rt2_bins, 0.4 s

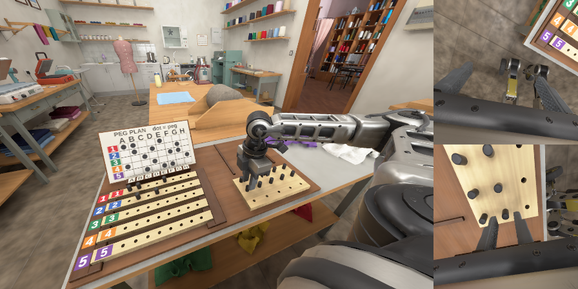R 321 -336 69, 0 0 -100, -97 26 0, 28. L 333 228 183, 0 0 -100, 0 -100 0, 110. Base. Head -36 33. Camera 112 -52 438, 68 -49 -55, -59 -81 0

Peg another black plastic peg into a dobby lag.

0 128 128 109 128 128 128 190 128 128 128 128 128 128 0 128 128 128 128 128
